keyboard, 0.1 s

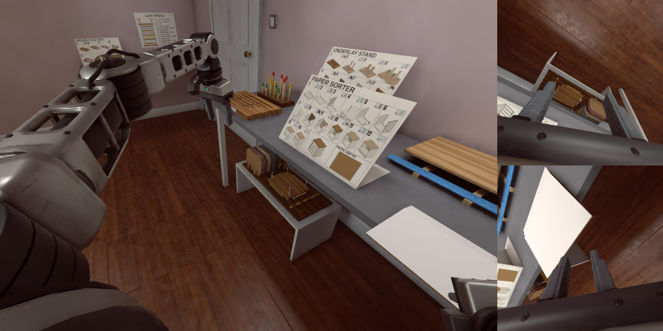R 334 378 138, 43 76 49, -4 56 -83, 30. L -92 270 648, 11 99 12, -78 1 62, 70. Base. Head 39 35. Camera 1227, 0 58 82, 100 0 0

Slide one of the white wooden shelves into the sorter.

R> a2 f9 w9 i3 e4 l1
